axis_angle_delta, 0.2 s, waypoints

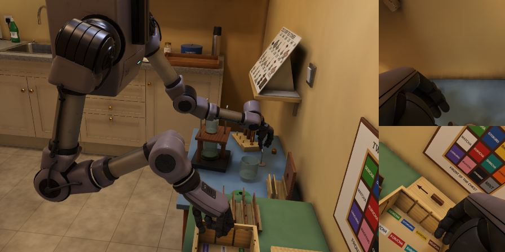R 346 -285 251, 2 -5 -100, 100 2 2, 24, tips 15 27 125, 22 66 125, 5 66 125, -11 40 66, -27 38 60. L 572 502 103, 0 0 -100, -71 -71 0, 26, tips 15 -26 124, 22 -67 126, 5 -67 125, -11 -40 66, -27 -38 60. Base. Camera 335 -905 792, -8 91 -40, 99 11 5

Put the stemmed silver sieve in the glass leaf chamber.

right position: 0.0 0.0 0.0; rotation: 0.91 0.30 -0.28 0.2; gripper: 2.3; thumb: 0.0 0.0 0.0; index: 0.0 0.0 0.0; middle: 0.0 0.1 0.0; ring: 0.0 0.0 0.0; little: 0.0 0.0 0.0
left position: 0.0 -0.1 -2.5; rotation: -0.21 0.78 -0.58 0.1; gripper: 2.6; thumb: 0.0 0.0 0.0; middle: 0.0 0.0 0.0; ring: 0.0 0.0 0.0; little: 0.0 -0.1 -0.1
base: 0.0 0.0 0.0
